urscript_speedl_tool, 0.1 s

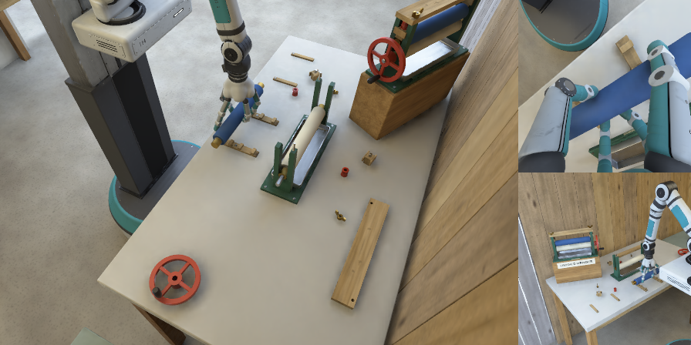R -62 847 875, 0 100 0, 89 0 -45, 44, tips 0 -29 145, 94 -32 143, 17 25 145, -17 25 145, -99 -32 140. Base. Camera 928, 0 80 59, 100 0 0

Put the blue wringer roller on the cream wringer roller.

speedl(in_tool([-0.013, 0.146, -0.230, 0.00, 0.00, 0.00]), a=5)
rq_move(208)
set_thumb([0.000, 0.000, 0.000])
set_index([0.000, 0.000, 0.000])
set_middle([0.000, 0.000, 0.000])
set_ring([0.000, 0.000, 0.000])
set_little([0.000, 0.000, 0.000])
set_base([0.000, 0.000, 0.00])
